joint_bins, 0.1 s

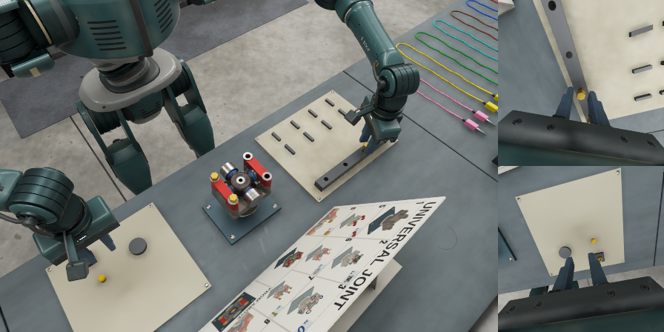R joints 104 62 -110 110 94 -80 47, 429 -291 117, 1 0 -100, 0 -100 0, 27. L joints 80 47 -88 70 -95 83 -97, 552 346 50, 0 0 -100, -86 51 0, 27. Torso joints 429. Base. Camera 761 -211 716, -43 35 -83, 62 78 1

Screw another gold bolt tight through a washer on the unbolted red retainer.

128 128 128 128 128 128 128 63 128 128 128 128 128 128 128 23 128 128 128 128
